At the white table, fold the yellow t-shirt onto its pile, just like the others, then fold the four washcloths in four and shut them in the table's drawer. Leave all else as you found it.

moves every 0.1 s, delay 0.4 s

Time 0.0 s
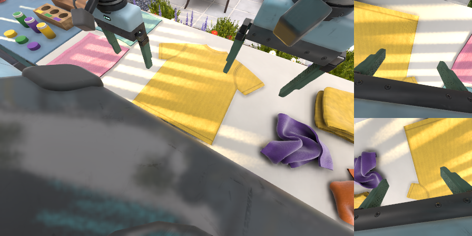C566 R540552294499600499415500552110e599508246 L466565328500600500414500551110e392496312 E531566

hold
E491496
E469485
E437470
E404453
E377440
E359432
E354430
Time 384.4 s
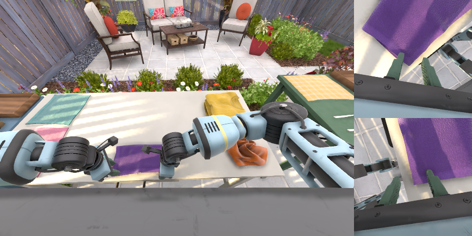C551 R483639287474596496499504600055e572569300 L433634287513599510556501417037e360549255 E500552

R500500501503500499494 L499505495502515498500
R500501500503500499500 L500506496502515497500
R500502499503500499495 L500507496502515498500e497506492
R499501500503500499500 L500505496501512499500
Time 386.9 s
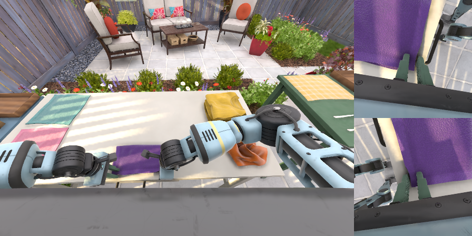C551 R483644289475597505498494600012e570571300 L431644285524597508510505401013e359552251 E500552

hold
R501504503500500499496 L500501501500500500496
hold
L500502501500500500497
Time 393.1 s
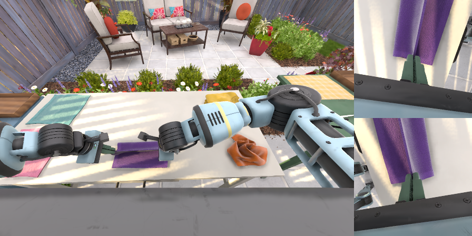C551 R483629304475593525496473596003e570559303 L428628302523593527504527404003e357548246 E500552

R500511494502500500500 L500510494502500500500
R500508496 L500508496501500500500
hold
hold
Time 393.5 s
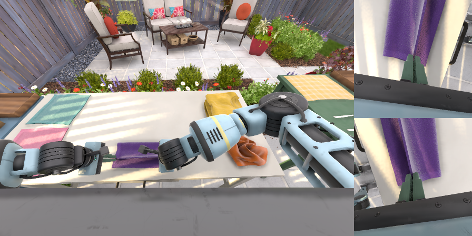C551 R483635299475592531496467594003e568564302 L428634297523591533504533406003e356550243 E500552

hold
hold
R501505498 L500505498
R501509496500500500510 L500509496500500500510
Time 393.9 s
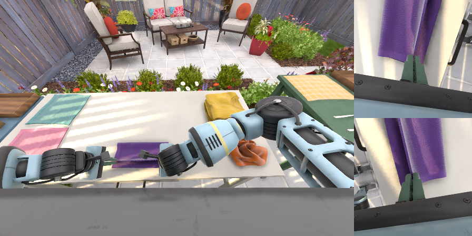C551 R483637298475591532496466594003e567565302 L428636296523591534504534406003e356551243 E500552

R500507496500500500506 L500507496500500500506
R500501497500501500513 L500502497501500500515
R500499496 L500499496
R500499496500500500521 L500498496500500500514
R500498496 L500498496
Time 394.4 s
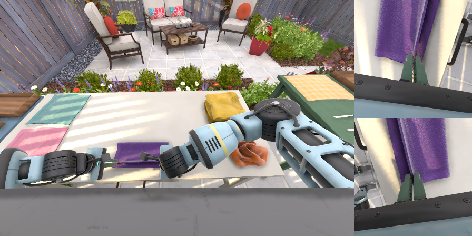C551 R483639297475591532496466594011e567567301 L428639295523591534503534406011e356552244 E500552

R500497495500500500510 L500497495500500500511
R500496494 L500496494
R500497494 L500496493
R500498496
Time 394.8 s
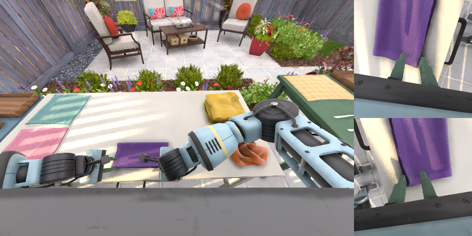C551 R483639295475591532496466594030e567567301 L428638293523591534503534406029e356552242 E500552

hold
hold
hold
R500493501498500500500 L500493501497500500500
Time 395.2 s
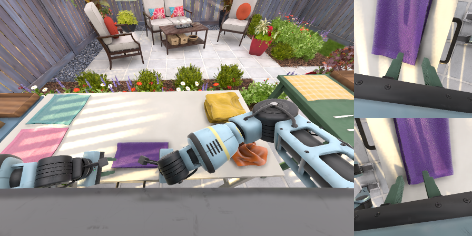C551 R483638293475591532497466594040e566567301 L428637291523591534503535406040e355551240 E500552

R500486502495500500504 L499486502494500500504e501492503
R500481504491500499500 L499480504491499501500
R501478505489500499500 L500479505490498500500
R505478507491500499500e510480504 L503484506492493500500
R510480509494500499500 L506490507495486501500
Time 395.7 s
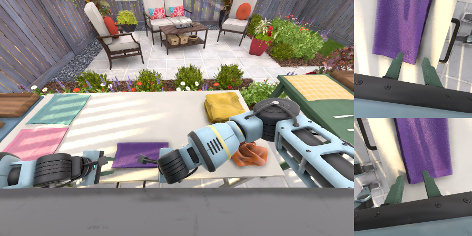C551 R483635293475592529497469595040e567565302 L428634291523592530504530405044e355550240 E500552

R518482511495501499500 L511493508496483502500
R526484513496501498500 L516494508496482502500
R534486514496501498500 L521494508497483502500
R538486514496501498500 L524495507497483502500e519498540
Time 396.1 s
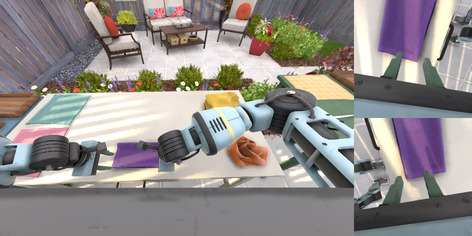C551 R485625296476596517496482598044e572557303 L429627294520595522515519403044e357547245 E500552

R542487514495501498500 L526496507497483502500
R545488515495501498500 L528497507497482502500
R548490515496501498500 L529498507496482501500
R548490515496500498503e539488481 L529498506496483501500
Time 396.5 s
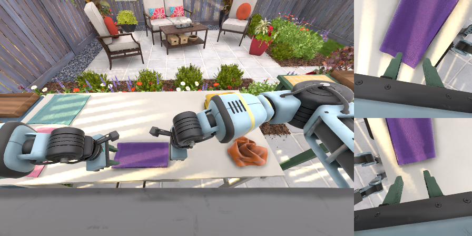C551 R499619302479597511498488599044e586552301 L438624297512597521539515409044e363547260 E500552

R547491514496500498500e535488480 L527498506497483502500
R546493514496501498500e532492479 L526499505497482502500
R546493514497502498500e530494478 L525500504497482501500
R545494514498501498500e527495478 L525501504497483500500
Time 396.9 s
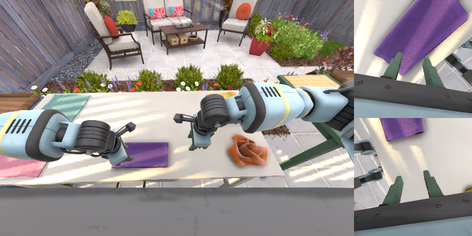C551 R519614308481598504499495600046e604547294 L450623300504598518561511422044e375549277 E500552

R547494514499501498500e527495476 L526502504497483500500
R549494514500501498500e525495476 L527502504497483500500e530504518
R551495514500502497500 L528504503497483500500
R552495514 L528504503498482500500
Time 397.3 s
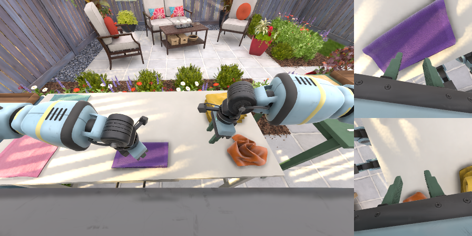C552 R539611314483599500500500600047e618544284 L461623302498599513580509440044e388551289 E500552

R551496514500501498500 L527506502498482500500
R551496514500501497500 L525506503498483500500
R548497513500501497500 L521507502497483500500
R545497511500502497500 L517507501497483500500
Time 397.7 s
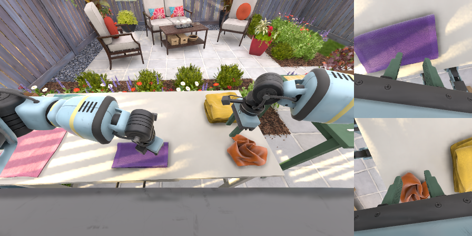C551 R561608321486599500502500600047e628542273 L473625304495600508593508463044e401554296 E500552

R541498510e508497487 L512508501498484500500
R536500509500501498500e506497490 L507509501498487500500
R531503507e504500492 L504513500499493500500e505505500
R527505506e504501492 L502515500
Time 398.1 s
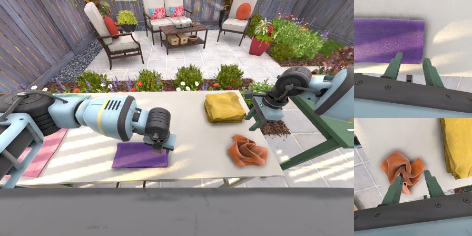C551 R582607326490599500504500600047e634543265 L483628305493600502599507488044e411559299 E500552

R520506504 L501514500
R513506502 L500512499
R506502501 L500506500
hold
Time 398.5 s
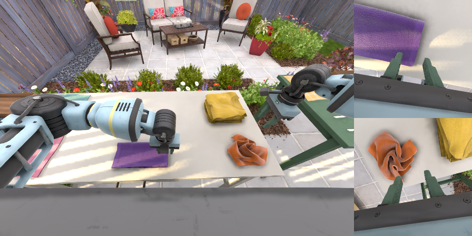C551 R597608329491600500505500600047e636542261 L485633305493600500600507500044e414562299 E500552

R500500500
hold
hold
hold
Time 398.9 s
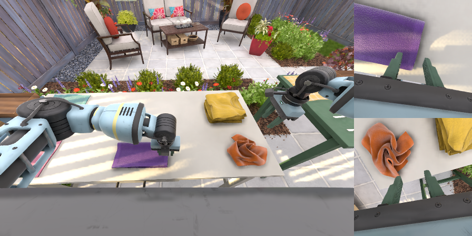C551 R600609330491600500505500600047e636543260 L485636305493600500600507500044e415564299 E500552

hold
L500499500
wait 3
L501504500
L503508499500500500497
L504512499
L503514499
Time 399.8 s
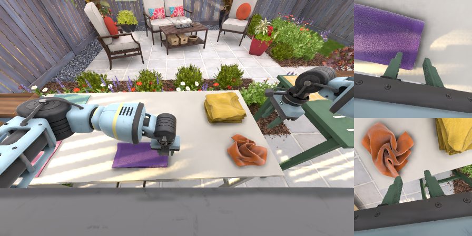C551 R600609330491600500505500600047e636543260 L485636305493600500600507500044e415564299 E500552

L501514499
L500512499
L500509500
L500505500500500500494
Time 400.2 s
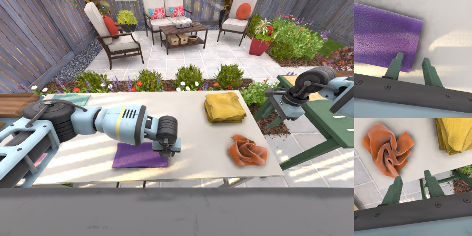C551 R600609330491600500505500600047e636543260 L487641305493600500600507500041e417567299 E500552

L498503500
L496502500
L494502500500500499494
L493502500
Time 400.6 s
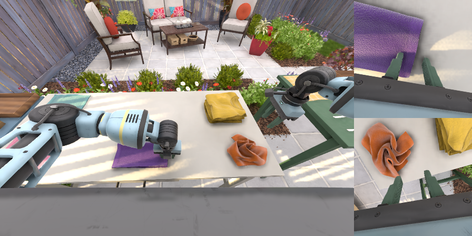C551 R600609330491600500505500600047e636543260 L487644305493600500600507500040e417569298 E500552

L494502500500500500494
L495503500
L495503500500500500494
L494503500
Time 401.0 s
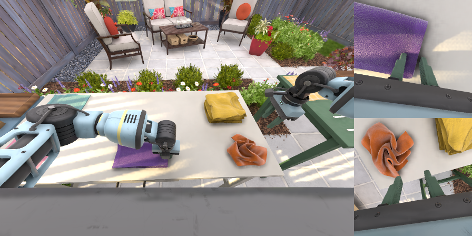C551 R600609330491600500505500600047e636543261 L485644305493600500600507500029e415569298 E500552

L495503500499499500494
hold
L499503500500500500495
hold
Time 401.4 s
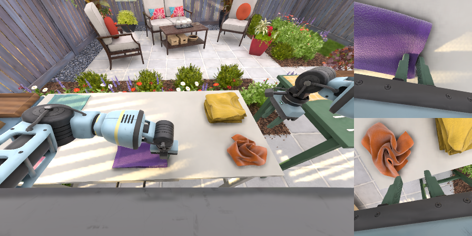C551 R600609330491600500505500600047e636543261 L483644305493600501600507500018e413568297 E500552

L500503499500500500497
hold
hold
hold
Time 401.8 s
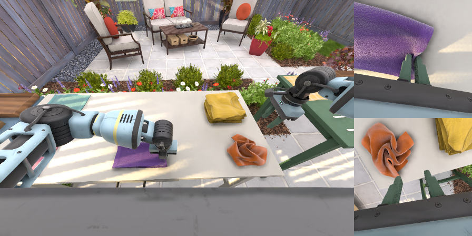C551 R600609330491600500505500600047e636543261 L482644305493600500600507500008e413568297 E500552

L500503500500500500497
L500503500500500500504
L500504500500500499504
hold
hold
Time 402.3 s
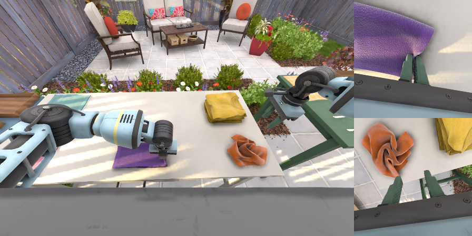C551 R600609330491600500505500600047e636543261 L482644305493600500600507500004e413568297 E500552

hold
hold
L499499500499500501500
L498493500
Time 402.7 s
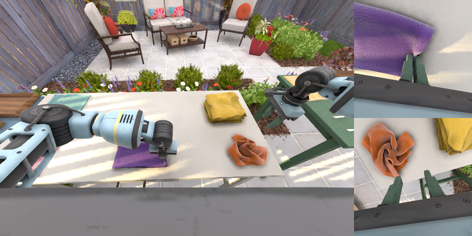C551 R600609330491600500505500600047e636543261 L482644305493600500600507500005e413568297 E500552

L496486500500500502500
L494481500
L493479501
L491479500
L489480500
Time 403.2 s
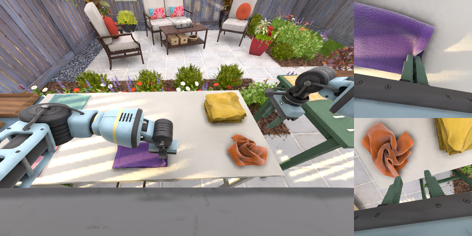C552 R600609330491600500505500600047e636543260 L481641305491600500600509500003e413566297 E500552

L487481500e486485499
L486483500500500499500
L486484500500500498500
L485485500500499497500
